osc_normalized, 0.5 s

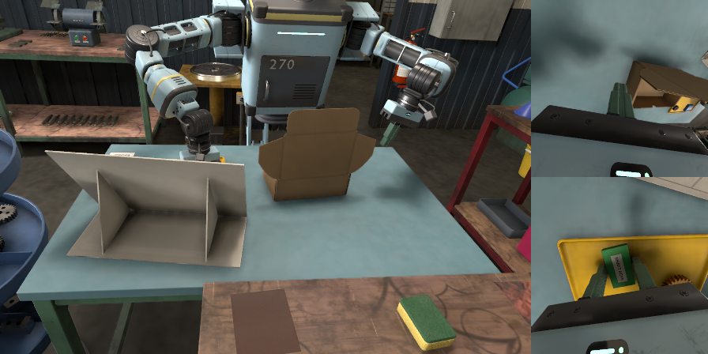R 460 -366 17, 10 2 -100, 24 -97 0, 45. L 505 198 176, 1 -31 -95, 6 -95 31, 0. Base. Camera 1366 -362 627, -83 18 -53, 18 98 6

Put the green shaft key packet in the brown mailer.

[-0.001, -0.001, 0.138, 0.000, 0.000, 0.000, 0.37, 0.000, 0.000, 0.000, 0.000, 0.000, 0.000, 1.00, 0.000, 0.000, 0.000]
